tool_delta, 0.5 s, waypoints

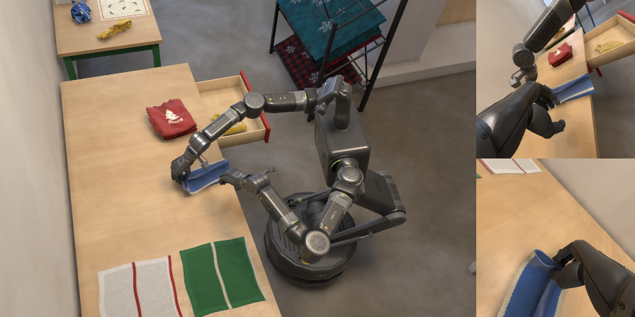R -153 1560 1099, 8 100 4, -91 9 -41, 0, tips 17 43 122, 23 57 125, 4 54 124, -13 50 122, -28 52 110. L 63 1470 1025, -14 98 15, 67 20 -71, 33, tips 14 -23 124, 21 -71 125, 4 -71 125, -13 -71 122, -28 -73 110. Base. Camera 2383, 5 78 62, 100 -6 0

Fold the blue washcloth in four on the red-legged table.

R501500500501499500500t502522490i497484494m500495497r500500500l500500500 L533440535492502514503t501502500i500499500m500499500r500499500l500500500 B500501500
